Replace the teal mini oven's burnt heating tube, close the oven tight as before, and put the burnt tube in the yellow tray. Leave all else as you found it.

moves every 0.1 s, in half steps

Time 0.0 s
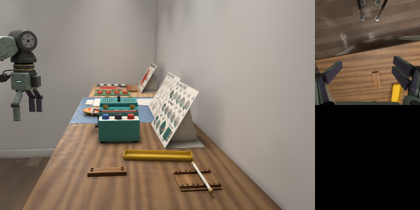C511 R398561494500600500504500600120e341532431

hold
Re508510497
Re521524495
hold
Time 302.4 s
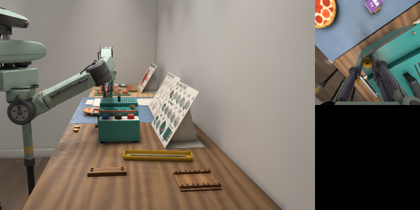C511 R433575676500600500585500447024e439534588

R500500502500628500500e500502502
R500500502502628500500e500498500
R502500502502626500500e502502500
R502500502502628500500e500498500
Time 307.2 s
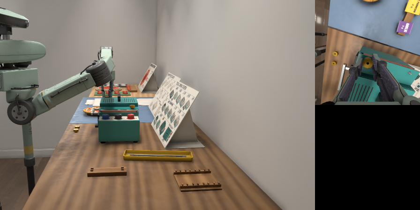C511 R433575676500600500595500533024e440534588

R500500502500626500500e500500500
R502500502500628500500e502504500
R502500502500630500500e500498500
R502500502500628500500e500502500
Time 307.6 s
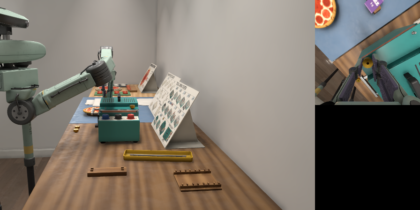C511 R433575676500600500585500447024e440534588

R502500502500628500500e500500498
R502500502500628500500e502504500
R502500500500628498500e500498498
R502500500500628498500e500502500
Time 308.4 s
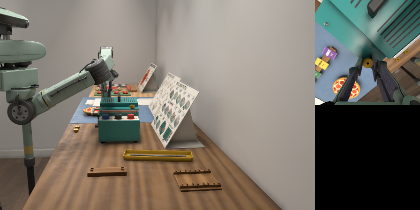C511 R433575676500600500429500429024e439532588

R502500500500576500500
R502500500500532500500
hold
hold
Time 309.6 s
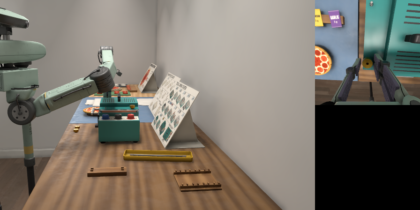C511 R433574676500600500531500405034e443542591

R498502500500372500500
R500500500500374498500e498494498
R500500500500374500500
R500498500500374500500e500500500
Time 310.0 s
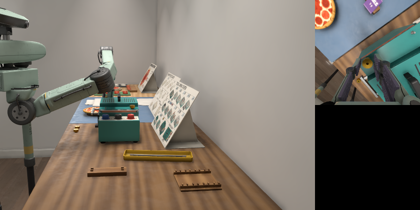C511 R433575676500600500594500466034e443543591

R500500500500374500500e500496498
R500500498500372498500
R500500498500374500500e499496496
R500500500500372500500
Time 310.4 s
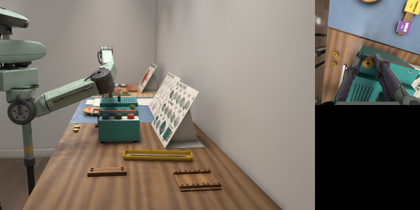C511 R432575676500600500585500552034e443543591

R502500500500374500500e500498500
R500500500500374500500e498494500
R500500500500372500500
R500500500500374500500e500500500
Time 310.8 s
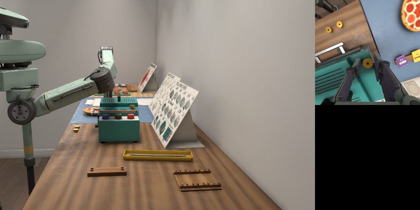C511 R433574676500600500514500599034e443543591

R500502500500372500500
R502500500500374498494e500500500
R500500500500372500500e500504502
R500498500500388500487e495486495
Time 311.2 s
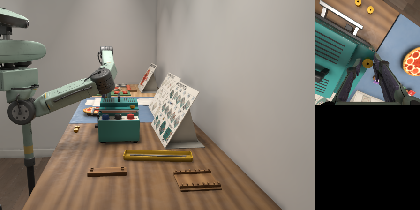C511 R433575676500600500431500572029e443543591

R500500500500472500500
R500500500500564498500
R500500500500616500500
R500500498500628500495e486460486
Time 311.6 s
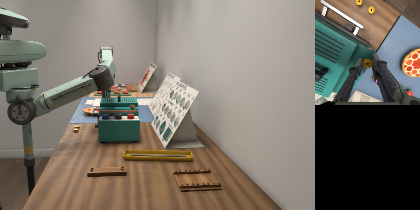C511 R433575676500600500446500584024e441539589

R500500498500628500500
R500500498500628500500e493482493
R500500498500628500500
R500500498500628500500e500502500
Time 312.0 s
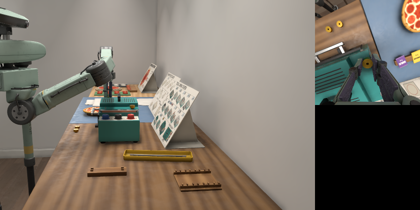C511 R433575676500600500534500594024e439533588

R500500498500626500500
R500500498500630500500e504508501
R500500498500626500500e502504502
R500500498500628500500e505510505
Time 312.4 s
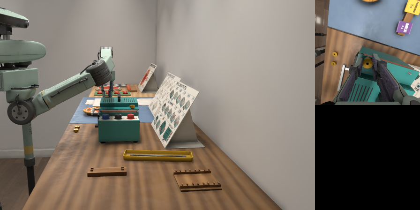C511 R433575676500600500595500533024e439534588

R500500498500626500500e500500498
R500500498500626500500e502504500
R500500498500626500500e500498498
R500500500500628500500e502504500
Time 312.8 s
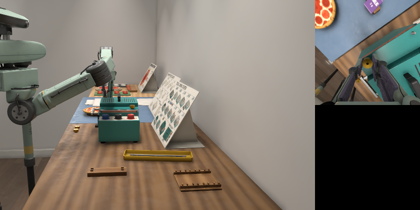C511 R433575676500600500584500447024e439534588

R500500500500626500500e500498498
R500500500502626500500e502504500
R500500500502628500500e499498496
R500500500500626502500e502504500
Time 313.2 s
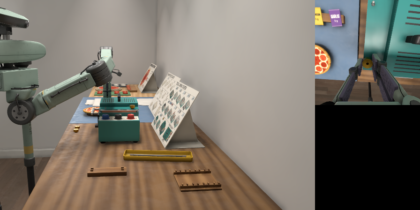C511 R433575676501600500512500401024e440534588

R500500500500628502500e500498498
R500500500500626500500e502504500
R500500500500626500500
R500500500500618500500e491480493
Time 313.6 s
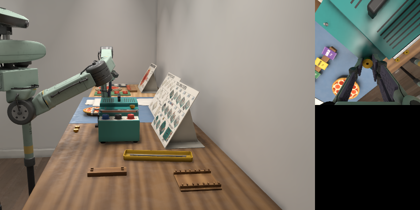C511 R433575676500600500430500429024e439533588

R500500500500580500500
hold
hold
hold
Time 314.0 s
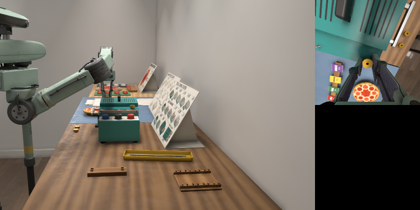C511 R433575676500600500410500457024e438531588

R500500500500450500510
R502500502500402500500
R500498502500376500500
R500500500500372500500e516540512
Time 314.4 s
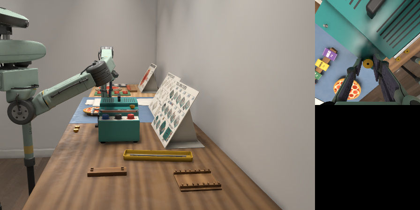C511 R433575676500600500445500416034e440535589

R498500500500372500500
R500502500500372500500
R500500500500374500500
R500500500500374500500e505516505
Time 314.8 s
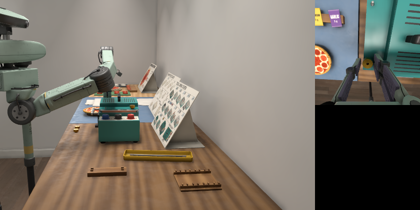C511 R433575676500600500532500405034e443542591

R498500500500374500500e501504504
R500500500500372498500e500502500
R500500500500374500500e499496496
R500500500500376500500
